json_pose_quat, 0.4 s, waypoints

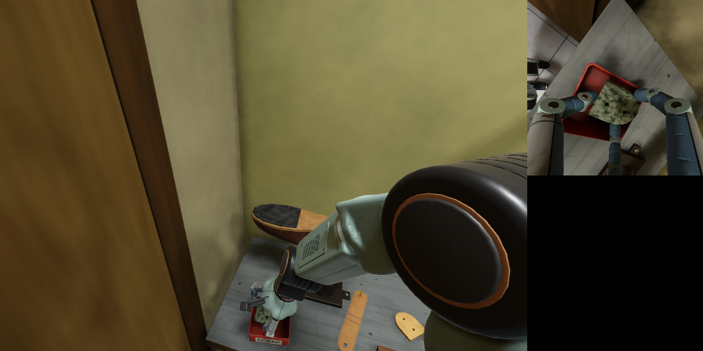R 433 125 44, 26 22 -94, 94 -29 19, 58, tips 0 -36 147, 34 19 147, -31 18 146. Base. Head -9 29. Camera 65 196 668, 86 -14 -49, -16 -99 0
{"arm": {"position": [0.433, 0.125, 0.044], "rotation": [0.009, -0.785, -0.595, -0.172], "gripper": 0.058, "thumb": [0.000, -0.036, 0.147], "index": [0.034, 0.019, 0.147], "middle": [-0.031, 0.018, 0.146]}, "base": [0.000, 0.000, 0.000], "head": [-0.158, 0.508]}

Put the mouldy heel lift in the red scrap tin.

{"arm": {"position": [0.433, 0.124, 0.058], "gripper": 0.066, "thumb": [0.000, -0.040, 0.147], "index": [0.036, 0.021, 0.147], "middle": [-0.035, 0.020, 0.146]}}
